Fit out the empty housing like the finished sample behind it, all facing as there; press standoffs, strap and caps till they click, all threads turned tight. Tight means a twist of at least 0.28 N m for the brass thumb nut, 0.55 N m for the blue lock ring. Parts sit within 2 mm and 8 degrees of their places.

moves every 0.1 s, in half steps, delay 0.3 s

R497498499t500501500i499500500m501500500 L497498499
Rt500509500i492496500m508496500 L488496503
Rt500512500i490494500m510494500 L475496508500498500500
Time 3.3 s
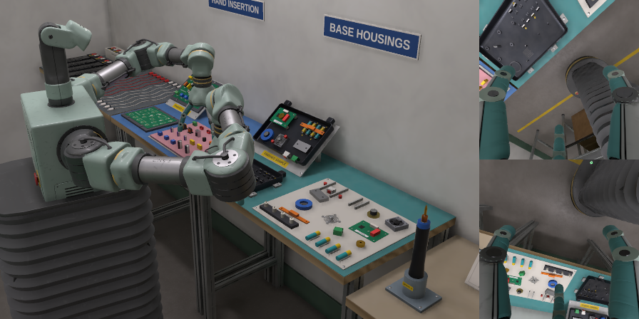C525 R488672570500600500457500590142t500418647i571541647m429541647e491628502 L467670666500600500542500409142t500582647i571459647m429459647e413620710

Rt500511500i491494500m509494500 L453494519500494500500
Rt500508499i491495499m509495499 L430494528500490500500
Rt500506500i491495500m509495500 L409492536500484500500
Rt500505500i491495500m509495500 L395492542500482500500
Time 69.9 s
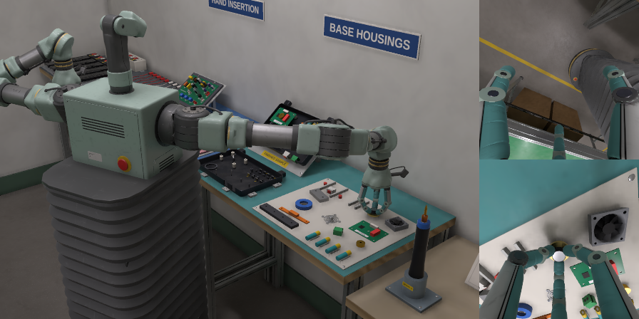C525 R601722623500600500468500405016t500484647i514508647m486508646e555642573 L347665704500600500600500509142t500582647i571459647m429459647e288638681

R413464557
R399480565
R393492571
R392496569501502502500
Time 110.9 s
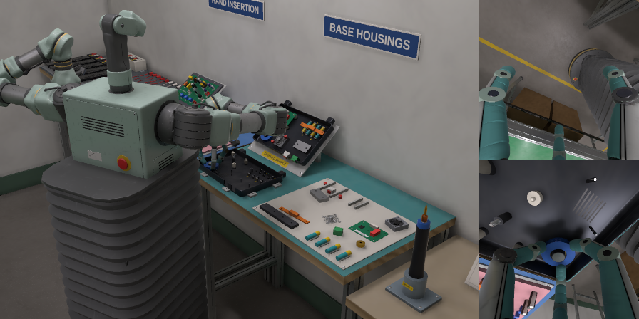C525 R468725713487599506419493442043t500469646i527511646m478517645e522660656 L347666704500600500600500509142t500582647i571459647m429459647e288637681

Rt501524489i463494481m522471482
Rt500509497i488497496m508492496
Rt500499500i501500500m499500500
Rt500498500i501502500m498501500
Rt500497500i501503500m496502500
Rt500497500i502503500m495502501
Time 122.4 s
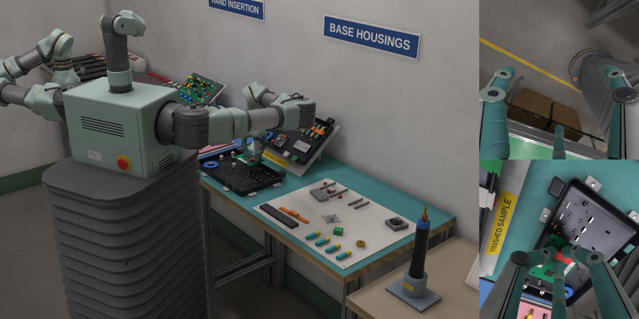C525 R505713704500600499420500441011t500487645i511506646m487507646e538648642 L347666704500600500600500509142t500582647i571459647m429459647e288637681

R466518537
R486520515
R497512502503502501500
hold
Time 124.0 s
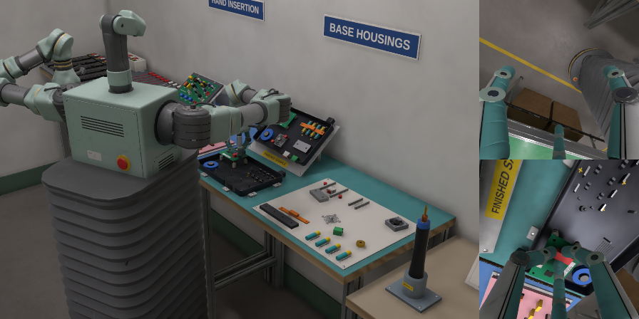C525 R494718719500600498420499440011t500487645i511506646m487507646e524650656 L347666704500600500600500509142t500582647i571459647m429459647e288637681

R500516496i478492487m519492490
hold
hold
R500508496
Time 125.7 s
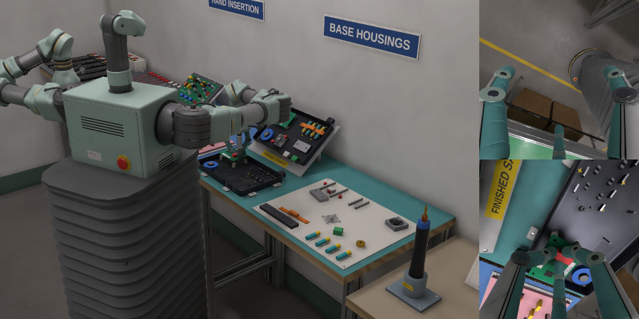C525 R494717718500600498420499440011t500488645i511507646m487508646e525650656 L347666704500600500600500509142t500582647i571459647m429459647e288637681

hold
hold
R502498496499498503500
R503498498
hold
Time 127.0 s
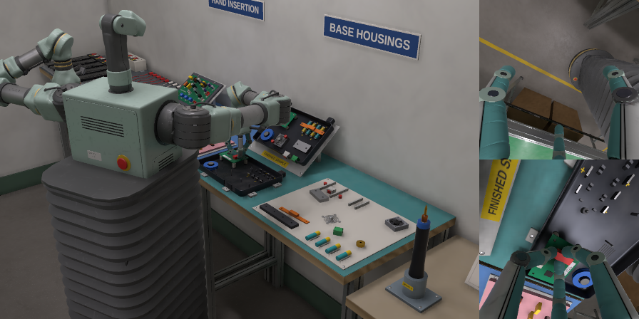C525 R494720718499600498421498439011t500488645i511507646m487508646e525652656 L347666704500600500600500509142t500582647i571459647m429459647e288637681

R501500497
hold
hold
hold
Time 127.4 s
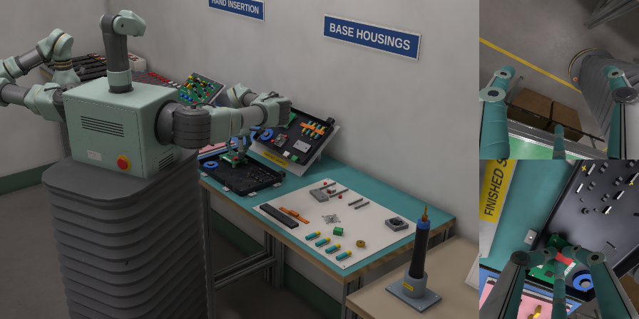C525 R494721718499600498421498439012t500487646i512508647m487508646e524652656 L347666704500600500600500509142t500582647i571459647m429459647e288637681

Rt500508496i483493491m516494492
Rt500503499i494498498m506498498
Rt500499500i501500500m499500500
Rt500498500i502501500m498501500
Rt500498499i502501499
Rm498501500
Rt500499500i501501500
Rm498502500
R501498497m497502500
R501492497m497502501
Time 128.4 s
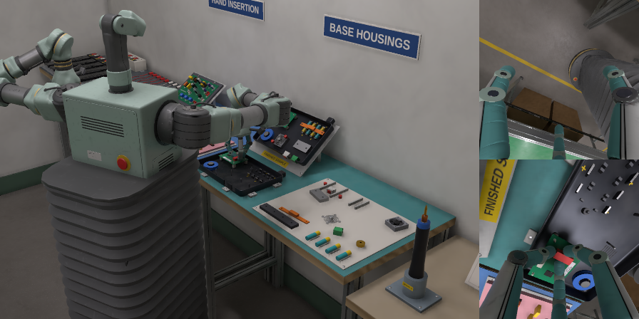C525 R494721718499600498421498439017t500484645i514509646m486509645e525652656 L347666704500600500600500509142t500582647i571459647m429459647e288637681

R501486497
R499480498
R501478497t500499500i501501500m500500501
R501484497t500498500i502501500m501499500
Rt500497501m501499500
hold
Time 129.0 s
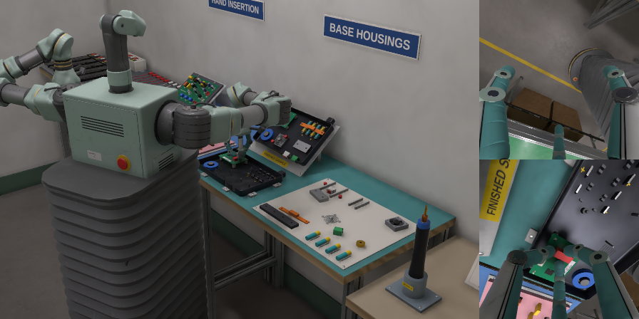C525 R494719718499600498421498439019t500484645i514509646m483510646e525651656 L347666704500600500600500509142t500582647i571459647m429459647e288637681

hold
R504484491t500494500i505502500m495502500
R510474482t500494500
R526472458501502502500
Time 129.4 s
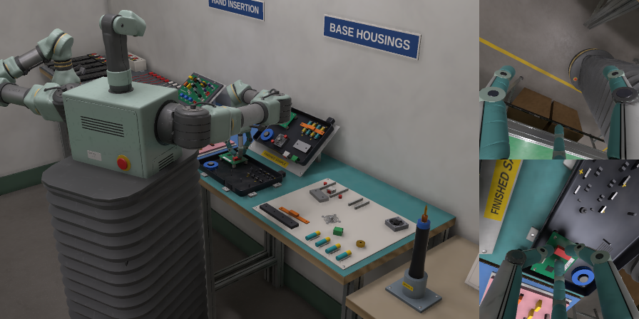C525 R494717718499600498421498439022t500481646i516510646m484510646e525650656 L347666704500600500600500509142t500582647i571459647m429459647e288637681

R541480433
R559488408500504500500
R566494397500506500500
R570498391
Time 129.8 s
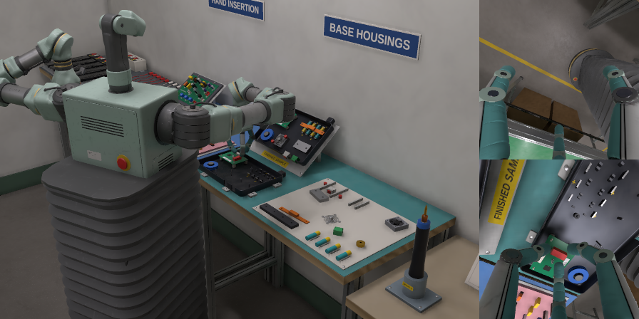C525 R500713710498600498420498440032t500476646i521512646m479512646e531648650 L347666704500600500600500509142t500582647i571459647m429459647e288637681

R569498389500506500500
R569498389500506500500
R570498391500506500500
R570498391498506501500
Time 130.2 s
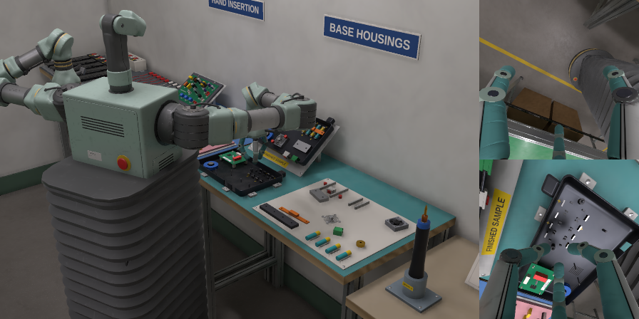C525 R513713690499600499418498443032t500476646i521512646m479512646e545647631 L347666704500600500600500509142t500582647i571459647m429459647e288637681

R570498391497506499500
R570498391499506498500
R570498391500506500500
R571498390500508500500
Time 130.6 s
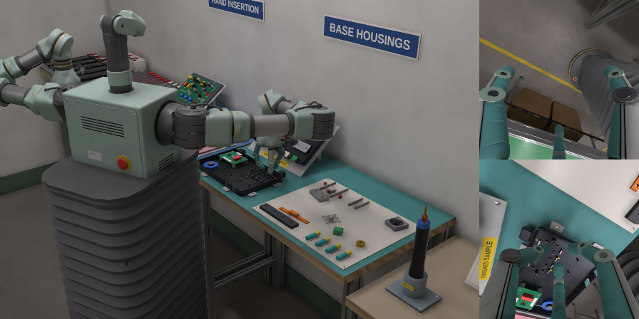C525 R524713672499600499416498446032t500476646i521512646m479512646e554646609 L347666704500600500600500509142t500582647i571459647m429459647e288637681

R570498391500508500500
R570498391499506498500
R568498392500506500500
R570498391500506500500
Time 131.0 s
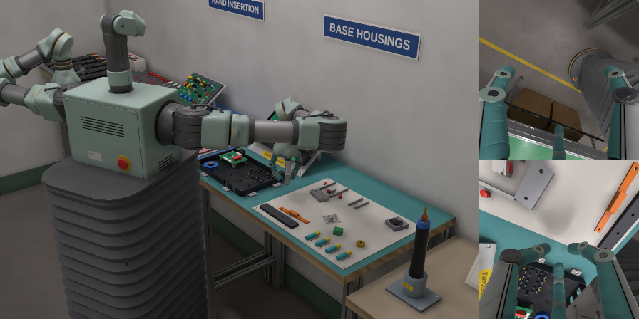C525 R539713649499600499413499450032t500476646i521512646m479512646e556644585 L347666704500600500600500509142t500582647i571459647m429459647e288637681

R570498391500508500500
R570498391499508498500
R570498391499508498500
R570498391
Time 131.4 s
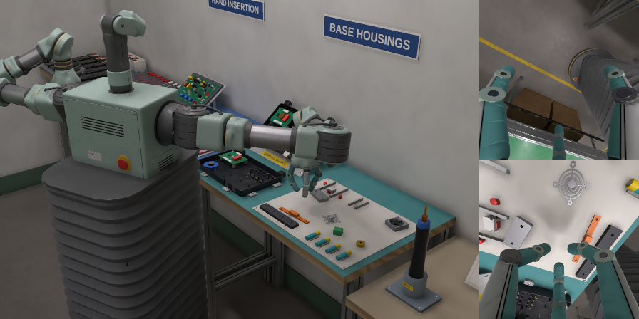C525 R550713632499600499412499453032t500476646i521512646m479512646e553641562 L347666704500600500600500509142t500582647i571459647m429459647e288637681

R568498392502506499500
R568498392502506499500
R568498392500506500500
R568498392499506498500e467490445
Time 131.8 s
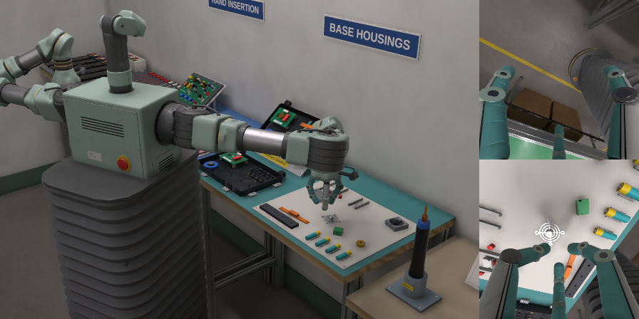C525 R565713609499600500409499458032t500476646i521512646m479512646e546638545 L347665704500600500600500509142t500582647i571459647m429459647e288637681

R566502393e470496455
R558518407499504498500
R546534426
R527540456500502500500
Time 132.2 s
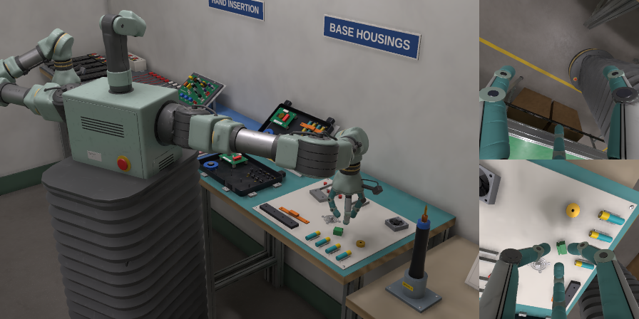C525 R576713591500600500408500460032t500476646i521512646m479512646e539636534 L347665704500600500600500509142t500582647i571459647m429459647e288637681

R513536478
R501522495
hold
hold
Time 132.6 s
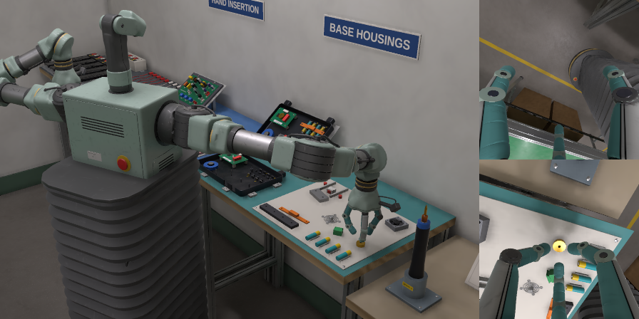C525 R583720581499600500408499462032t500476646i521512646m479512646e538636533 L347665704500600500600500509142t500582647i571459647m429459647e288637681

hold
R499498498
hold
R497506499
R497512502501502497500
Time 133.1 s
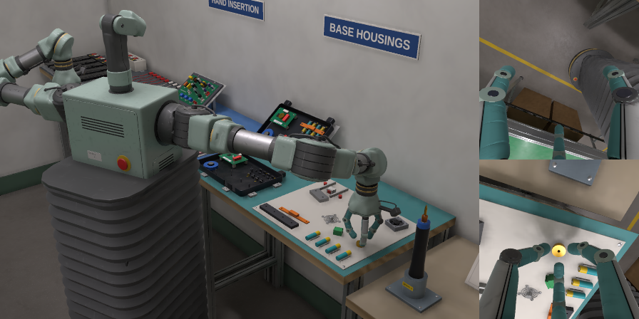C525 R583722581500600500408500462032t500476646i521512646m479512646e539636533 L347665704500600500600500509142t500582647i571459647m429459647e288637681

R496518500
R497518499
R497512499
hold
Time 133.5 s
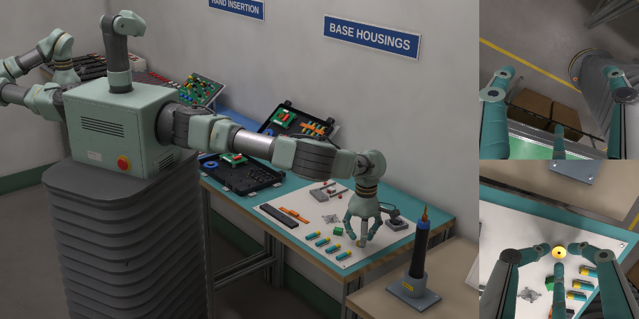C525 R583724581501600500407501462032t500476646i521512646m479512646e539636533 L347665704500600500600500509142t500582647i571459647m429459647e288637681

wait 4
R497498499
hold
hold
hold
Rt500504500i496498500m504498500
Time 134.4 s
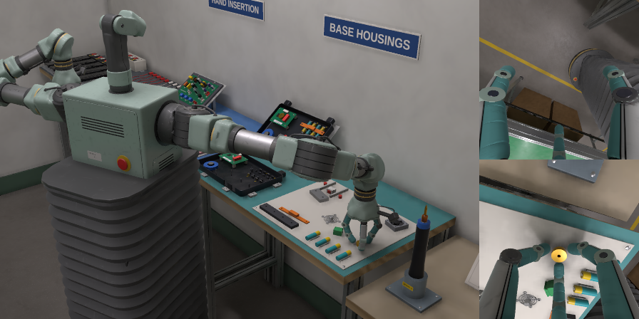C525 R582726581501600500407501462032t500476646i521512646m479512646e539636534 L347665704500600500600500509142t500582647i571459647m429459647e288637681

hold
Rt500504500
Rt500504500i496498500m504498500
Rt500504500i496498500m504498500
Rt500499500i496498500m500501500
Rt500502499i497498498m503498498
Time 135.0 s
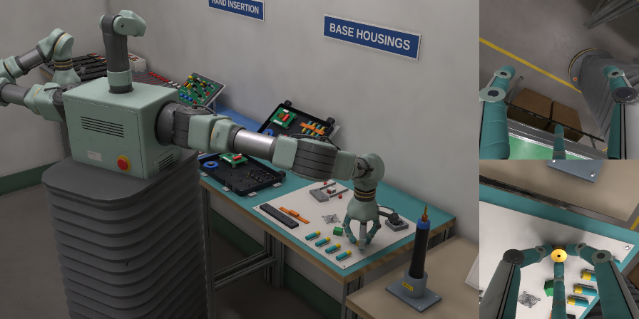C525 R582726581501600500407501462022t500481647i516510647m483510647e539636534 L347665704500600500600500509142t500582647i571459647m429459647e288637681

Rt500506497i493496496m507496496
Rm508495496
hold
R497490499
R497478499i494496497
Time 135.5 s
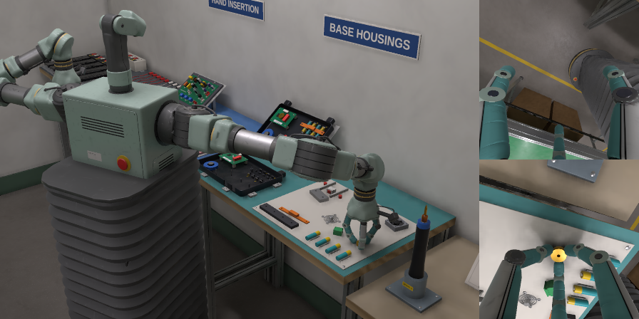C525 R582726581501600500407501463021t500481646i515509646m483509646e539636534 L347665704500600500600500509142t500582647i571459647m429459647e288637681

R495460503
R492442510
R477438532500502500500
R456448563
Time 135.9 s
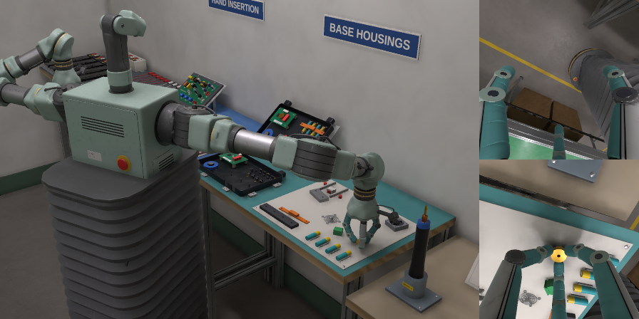C525 R582724581501600500407501463021t500481646i515509646m484509646e539636533 L347665704500600500600500509142t500582647i571459647m429459647e288637681

R440466590500504500500
R431482602500504500500t500506497i493495496m508496496
R428492606501506502500t500507497i492495496
R426498605501506502500
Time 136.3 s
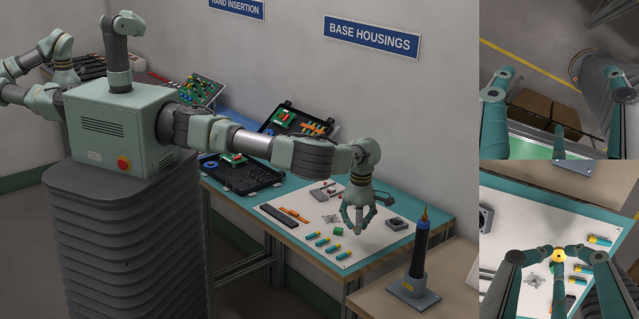C525 R577714589501600500407501463021t500481646i515509646m484509646e539635534 L347665703500600500600500509142t500582647i571459647m429459647e288637681

R426498605501506502500
R427498604500506500500
R428496606500506500500
R427498607501508502500
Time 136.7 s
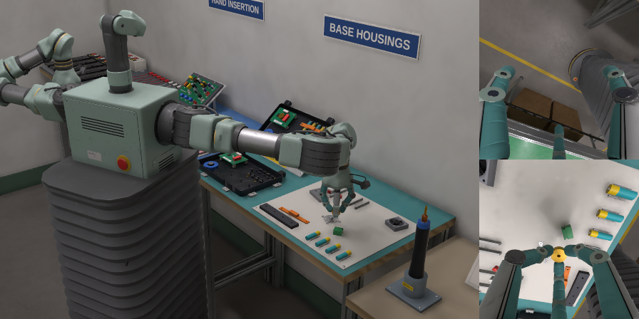C525 R562713611500600500405500467020t500481646i515509646m484509646e546638545 L347665704500600500600500509142t500582647i571459647m429459647e288637681

R427496607501508502500e535514609
R427498604501506502500e528514616
R430496605500506500500
R427498604500506500500
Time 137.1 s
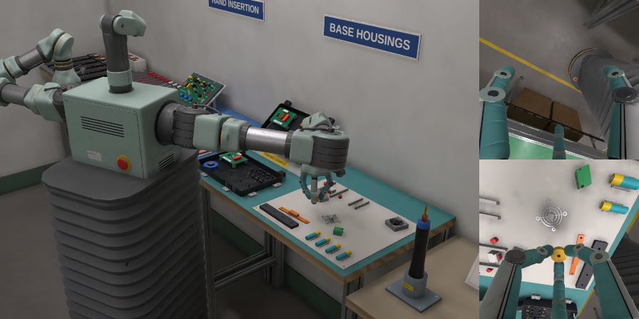C525 R549713632500600500404500472020t500481646i515509646m484509646e553642562 L347666704500600500600500509142t500582647i571459647m429459647e288637681

R426498605501508502500
R428496606503508501500
R427496604503508501500
R427496604502506499500
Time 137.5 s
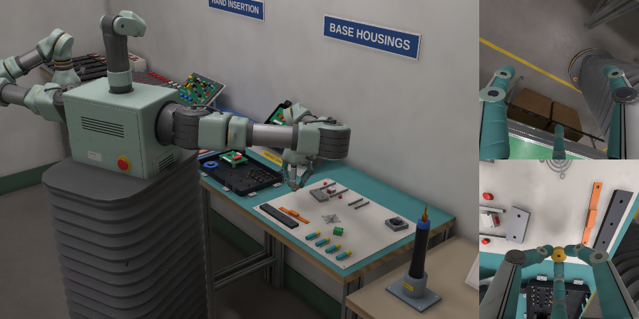C525 R537713649500600499403500475020t500481646i515509646m484509646e556645585 L347666704500600500600500509142t500582647i571459647m429459647e288637681

R427498604500506500500
R428498606500506500500
R428498606500508500500
R428496606
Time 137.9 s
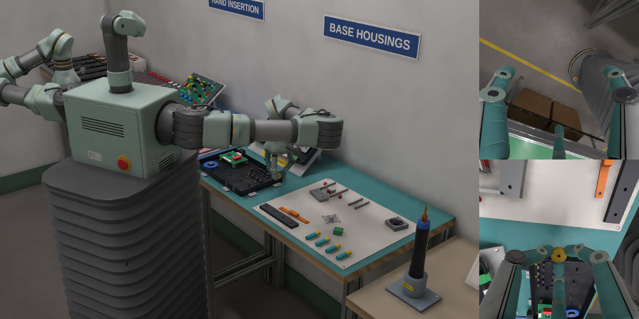C525 R524713669500600500402500480020t500481646i515509646m484509646e554648609 L347666704500600500600500509142t500582647i571459647m429459647e288637681

R429496603503506501500
R429496603503506501500
R429498603503506501500
R429498603502504499500
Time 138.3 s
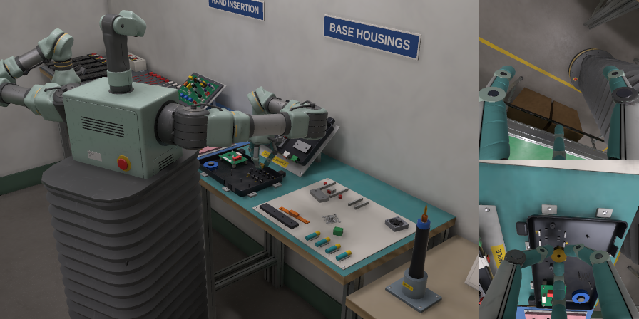C525 R510713690500600499401500484020t500481646i515509646m484509646e544650632 L347666704500600500600500509142t500582647i571459647m429459647e288637681

R433500598502504499500t500507497i491494495m509494496
R439502588502504499500t500508497
R454508567
R473516540
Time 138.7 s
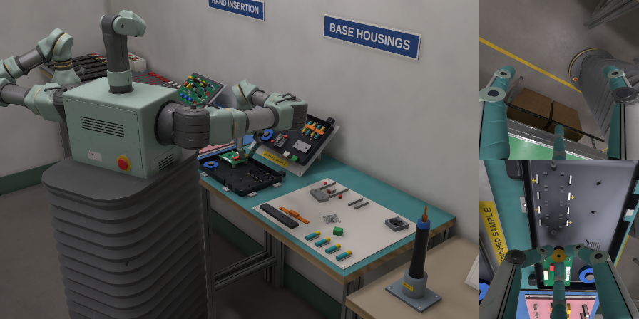C525 R495713712500600500401500488020t500481646i515509646m484509646e530650651 L347666704500600500600500509142t500582647i571459647m429459647e288637681

R489518516
R498512504501502502500
hold
hold
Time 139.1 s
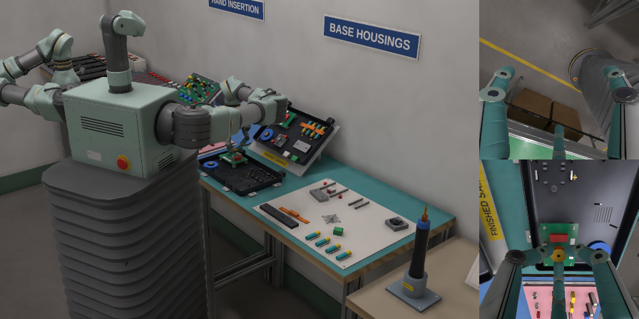C525 R488716722500600500401500489020t500481646i515509646m484509646e521652659 L347666704500600500600500509142t500582647i571459647m429459647e288637681

hold
hold
hold
R504496495
hold
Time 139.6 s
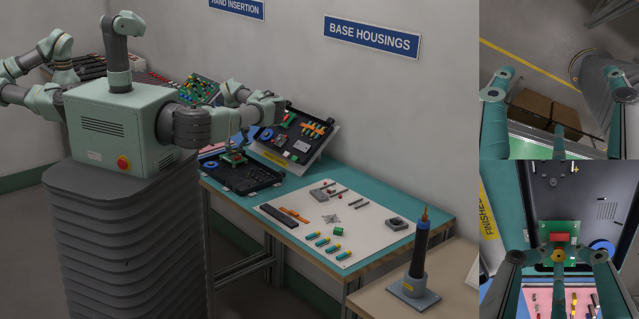C525 R488717722500600500401500490020t500481646i515509646m484509646e520652659 L347666704500600500600500509142t500582647i571459647m429459647e288637681

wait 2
R498498497499498498500
R498500497
R498504497
R501508497
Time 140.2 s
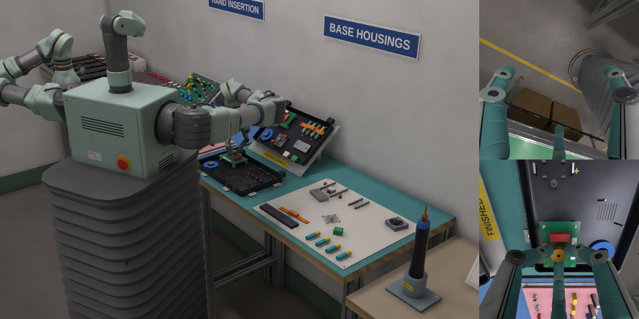C525 R489717722500600500401500489020t500481646i515509646m484509646e521652659 L347666704500600500600500509142t500582647i571459647m429459647e288637681

R501510497
R501508497
R501506497
hold
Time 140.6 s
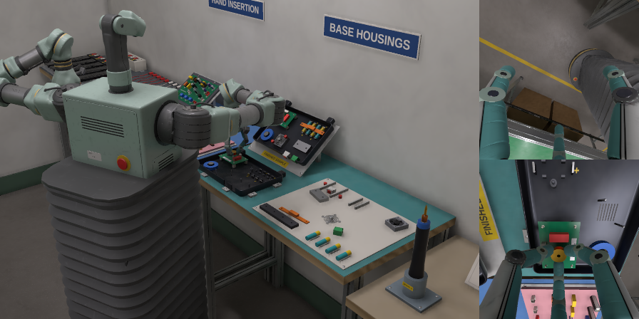C525 R488718722500600500401500489020t500481646i515509646m484509646e520653659 L347666704500600500600500509142t500582647i571459647m429459647e288637681

hold
hold
Rt500506497i493495496m507496497
Rt500502499i498498499m502499499
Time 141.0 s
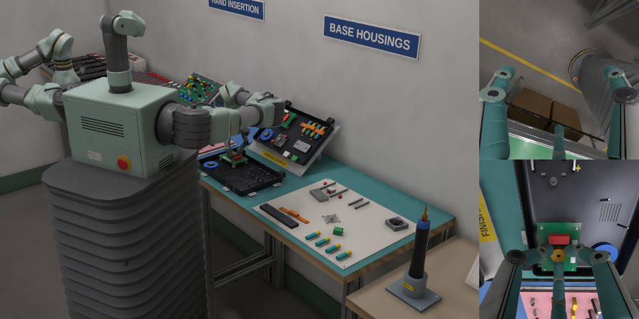C525 R488719722500600500401500489020t500482646i515509646m484509646e520654659 L347666704500600500600500509142t500582647i571459647m429459647e288637681

Rt500499500i501500500m499500500
Rt500498500i502501500m498501500
Rt500498500i502501500m498501500
Rt500498500
R501496497
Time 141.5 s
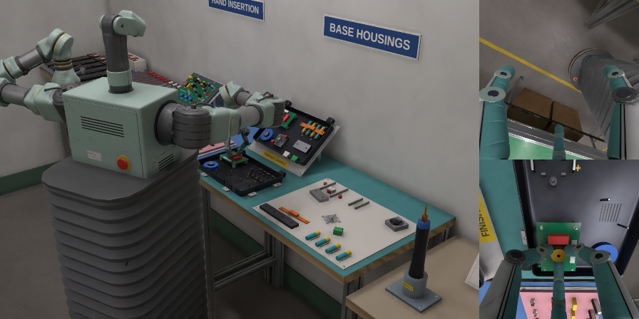C525 R488719722500600500401500489023t500480646i516509646m483509646e520654659 L347666704500600500600500509142t500582647i571459647m429459647e288637681

R501492497
R501486497t500498500
R501482497t500499500
R501480497i501501500
